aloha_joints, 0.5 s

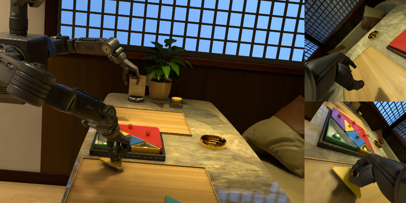R joints 96 62 -121 119 73 -29 9, 447 -173 37, 0 -1 -100, 58 81 0, 8, tips 13 28 104, 21 48 105, 5 49 105, -8 34 52, -18 34 47. L joints 115 91 -109 122 69 -60 37, 471 380 201, 10 0 -99, -99 0 -10, 25, tips 12 -13 104, 13 -66 105, 5 -37 62, -8 -34 55, -18 -33 50. Torso joints 627. Base. Camera 504 -1380 539, 4 97 -23, 99 -2 10
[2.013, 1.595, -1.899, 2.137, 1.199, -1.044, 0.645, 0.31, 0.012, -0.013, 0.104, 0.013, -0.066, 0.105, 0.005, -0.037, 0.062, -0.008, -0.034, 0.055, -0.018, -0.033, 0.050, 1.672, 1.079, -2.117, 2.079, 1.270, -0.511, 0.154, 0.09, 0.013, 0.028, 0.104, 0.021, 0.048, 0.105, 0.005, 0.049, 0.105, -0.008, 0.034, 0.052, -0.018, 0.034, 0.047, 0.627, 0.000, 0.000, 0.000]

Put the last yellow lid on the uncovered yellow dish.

[2.011, 1.594, -1.901, 2.134, 1.197, -1.041, 0.645, 0.31, 0.013, -0.014, 0.104, 0.013, -0.066, 0.105, 0.005, -0.037, 0.062, -0.008, -0.034, 0.055, -0.018, -0.033, 0.050, 1.830, 1.010, -2.025, 2.032, 1.673, -0.677, -0.133, 0.00, 0.014, 0.041, 0.100, 0.019, 0.042, 0.103, 0.005, 0.042, 0.102, -0.008, 0.034, 0.049, -0.018, 0.034, 0.044, 0.627, 0.000, 0.000, 0.000]
